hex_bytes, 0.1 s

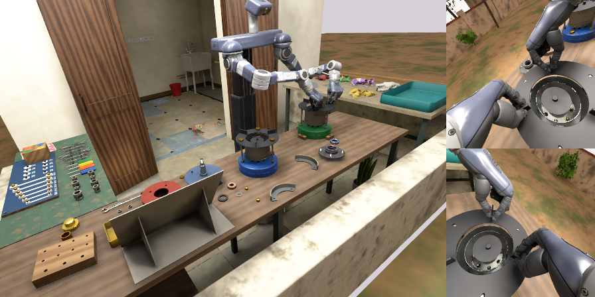R 532 567 1527, -1 97 26, 89 13 -44, 0, tips 15 38 123, 23 50 125, 6 51 123, -10 43 56, -22 41 51. L 650 566 1599, -19 98 5, -3 -6 100, 0, tips 15 -38 123, 24 -50 125, 6 -51 124, -10 -43 56, -22 -41 51. Base. Camera 782, -4 47 88, 100 9 0

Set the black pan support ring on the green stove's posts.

7F4804831800800800FFF8008008008008008008008008008008008008008008007FC800832800800800FFF800800800800800800800800800800800800800800800800800800
